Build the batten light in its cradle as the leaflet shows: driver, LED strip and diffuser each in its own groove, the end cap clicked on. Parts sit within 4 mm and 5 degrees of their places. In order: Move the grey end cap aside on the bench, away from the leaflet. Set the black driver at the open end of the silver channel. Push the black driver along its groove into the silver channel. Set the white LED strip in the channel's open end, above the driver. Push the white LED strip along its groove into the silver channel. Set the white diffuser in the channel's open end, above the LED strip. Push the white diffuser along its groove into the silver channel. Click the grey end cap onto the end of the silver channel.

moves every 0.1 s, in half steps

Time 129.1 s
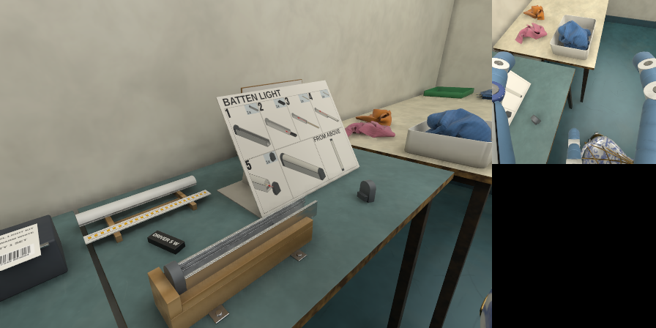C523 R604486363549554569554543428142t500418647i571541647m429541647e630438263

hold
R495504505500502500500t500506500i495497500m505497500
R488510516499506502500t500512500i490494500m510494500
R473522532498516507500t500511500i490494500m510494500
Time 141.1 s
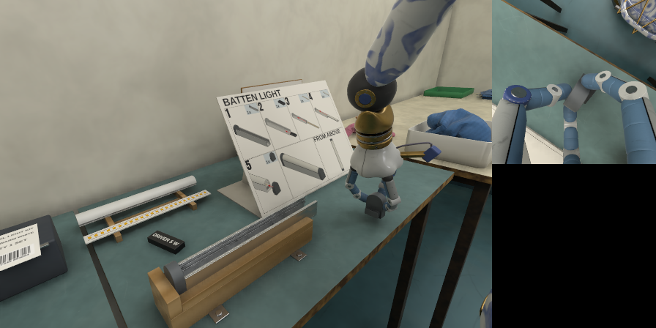C523 R569574373526595518423532445023t500488640i522506645m477507645e571449317

R500504500
R500508500t500507497m533492482
R500510500
R500510500
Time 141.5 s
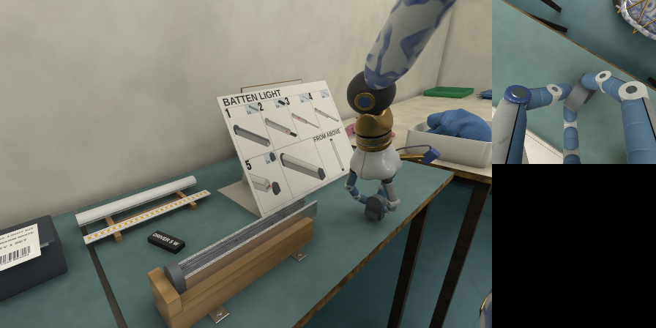C523 R568575373526595518423532445023t500488641i522506645m477507645e570450318

R500512500i467493482
R500512500
R500510500m533492481
R500510500
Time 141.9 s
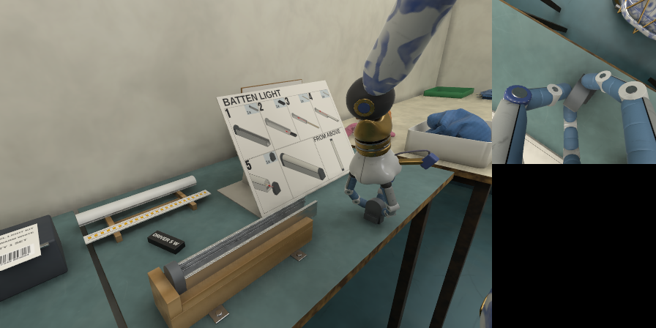C523 R568578373526595518423532445023t500488641i522506645m477507645e569451319

R500498500
Ri468494482m532494483
Rt500507496
Ri467494482
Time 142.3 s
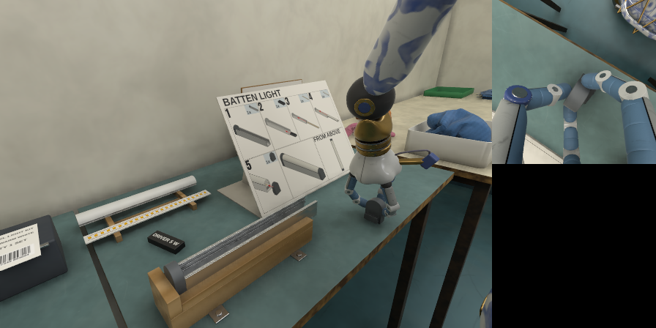C523 R568577373526595518423532445023t500488641i523506645m477507644e569451319

Rt500506496
hold
Rt500503498i483494493m516495493
Rt500500501i499500500m501500500
Rt500499500i501501500m500501500
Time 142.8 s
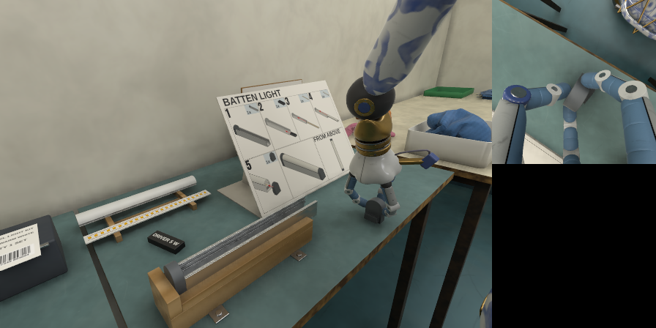C523 R568577373526595518423532445025t500487642i523505645m476507644e569451319

Rt500499500m499501500
Rt500498500i501501500m499501500
Rt500497500i501502500m499501500
Rt500487503i506508501m493507501
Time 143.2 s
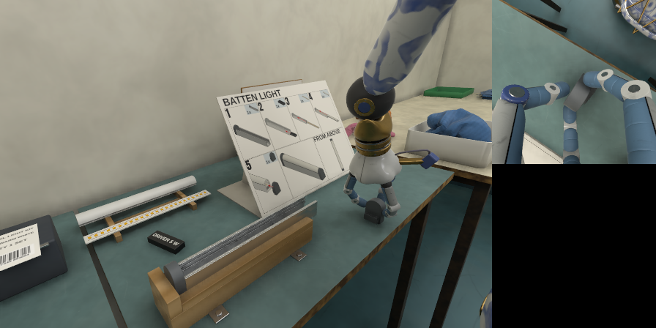C523 R568577373526595518423532445030t500485642i526507645m474508645e569451319

Rt500485504i506509501m493509501
Rt500487503i503507501m496507501
Rt500492502m500504501
Ri499502500
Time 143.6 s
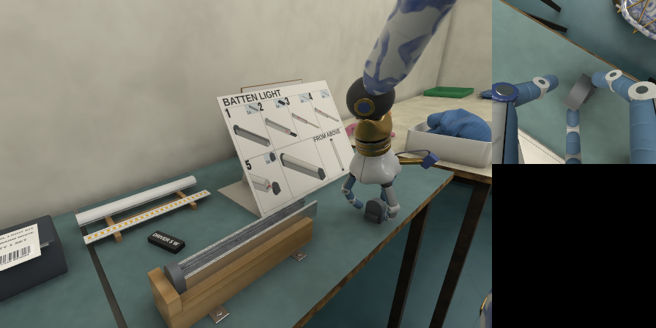C523 R568577373526595518423532445050t500469646i530516646m469516646e569451319

Rt500497501
Ri500501500m501500500
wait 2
R500488500
R500472500
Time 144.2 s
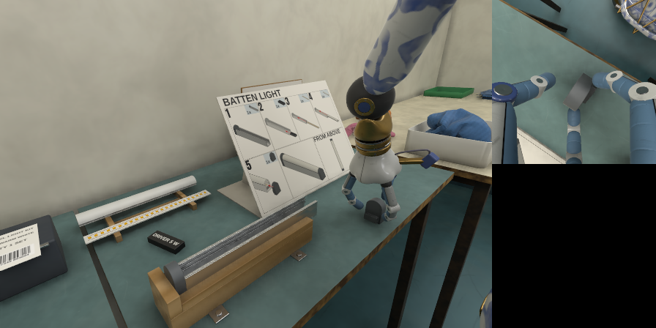C523 R568577373526595518423532445052t500466647i529517646m470517646e570450319

R500448500
R502430499
R502422499
R502426499
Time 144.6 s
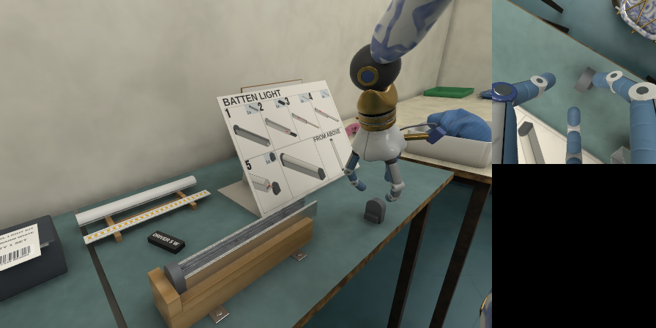C523 R568564373526595518423532445052t500466647i529517646m470517646e577444312

R500444500
R500464500
R500482500
hold
